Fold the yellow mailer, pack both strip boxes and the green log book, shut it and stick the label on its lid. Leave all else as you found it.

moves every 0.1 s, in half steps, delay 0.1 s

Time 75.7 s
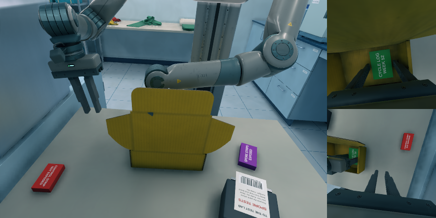C534 R452588369514599500401514504026e432536453 L503624361500600490400501503087e586540379

hold
L502456501
L502412501
L502374501e512470460
L509366501e512466455
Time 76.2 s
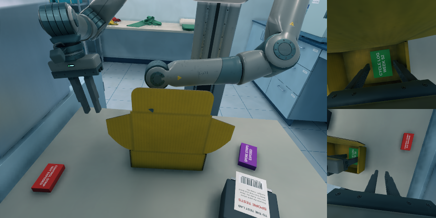C534 R452588369514599500401514504026e432536453 L503619361500599490400500503087e587540377

L534382503500504500500e531472456
L566404505500508500500e559482460
L604440508500512500500e597496465
L629468510500516500500e621502471
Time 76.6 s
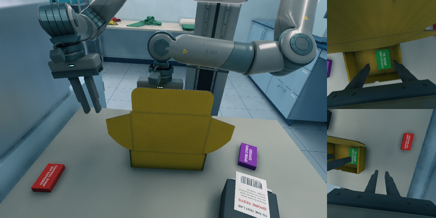C534 R452588369514599500401514504026e432536453 L507599362499599490400500504087e593535370

L645490511501518498500
L650498511501520498500
L652500512501520498500
L652500512501520498500
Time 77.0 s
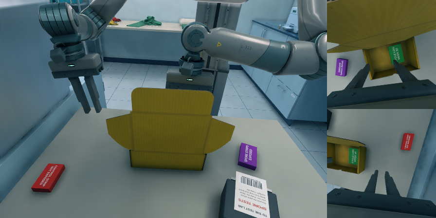C534 R452588369514599500401514504026e432536453 L528595363498599489401500514087e614536366

L651504510501520498500e649478499
L649510506501520498500e650470504
L647522497501520498500e648464510
L642534490501520498503e643462519
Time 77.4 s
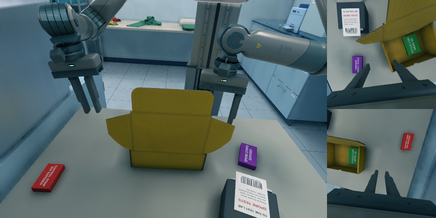C534 R452588369514599500401514504026e432536453 L553596365497599490403500525087e639534367

L636552478501520498500e632460524
L624564473500518500500e617462528
L602562471500516500500
L576552475500512500500
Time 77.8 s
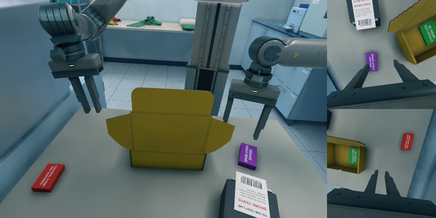C534 R452588369514599500401514504026e432536453 L575603362496599491407500536090e662527371

L547532483
hold
hold
hold
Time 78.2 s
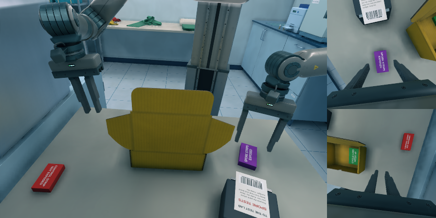C534 R452588369514599500401514504026e432536453 L585610359496599491409500541090e670524374

hold
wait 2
L498500503
hold
hold
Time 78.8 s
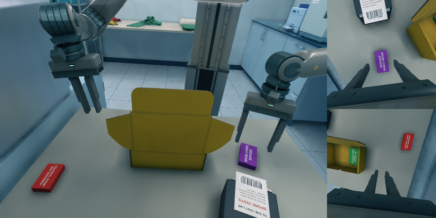C534 R452588369514599500401514504026e432536453 L585610359496599491409500541090e670524374

hold
hold
L499520502500502500496
L499542502
L499562502500502500496
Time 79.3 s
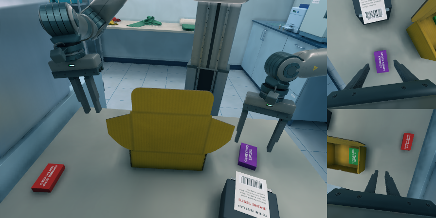C534 R452588369514599500401514504026e432536453 L585611359496599491409500541089e670525374

L501564503498500499496
L502554501497500501496
L501542503499500502496
L502524501499500502496
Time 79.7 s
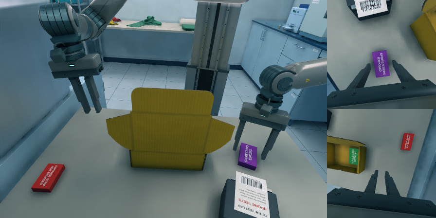C534 R452588369514599500401514504026e432536453 L585621359496599491409500542081e668529376

hold
L500502500
L501500503500500500496
hold
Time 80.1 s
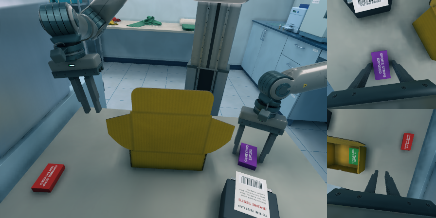C534 R452588369514599500401514504026e432536453 L585625359496599490409500542077e667530377

L502498501500500500496
hold
L502498501500500500496
hold
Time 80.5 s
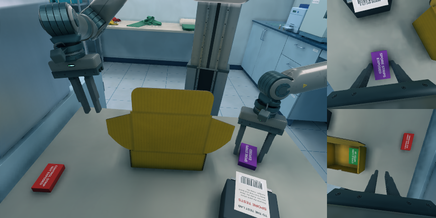C534 R452588369514599500401514504026e432536453 L585625359496599491409500542069e667530377

L501498503500500500496
hold
L500498500500500500496
hold
